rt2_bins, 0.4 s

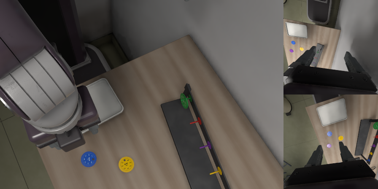R 436 -69 224, 0 3 -100, 7 100 3, 54. L 315 268 312, 0 0 -100, 0 100 0, 94. Camera 585 -56 720, -29 24 -93, 49 87 7

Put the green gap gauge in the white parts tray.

0 124 181 91 169 141 46 109 128 128 128 128 128 128 0
